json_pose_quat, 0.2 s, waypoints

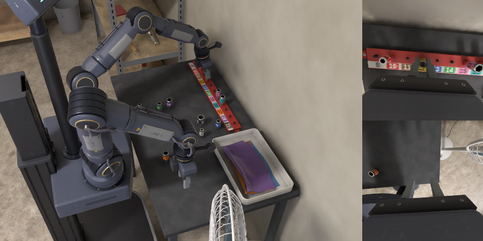R 308 -323 169, 0 0 -100, -1 -100 0, 40. L 656 321 49, 22 0 -97, 0 -100 0, 18. Base. Camera 44 -1061 1225, 23 67 -70, 94 -33 0
{"right": {"position": [0.308, -0.323, 0.169], "rotation": [0.001, 1.000, -0.005, -0.001], "gripper": 0.040}, "left": {"position": [0.656, 0.321, 0.049], "rotation": [0.000, 0.994, -0.002, 0.112], "gripper": 0.018}, "base": [0.000, 0.000, 0.000]}

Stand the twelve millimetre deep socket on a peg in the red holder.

{"right": {"position": [0.309, -0.323, 0.169]}, "left": {"position": [0.656, 0.320, 0.046], "gripper": 0.009}, "base": [0.000, 0.000, -0.001]}
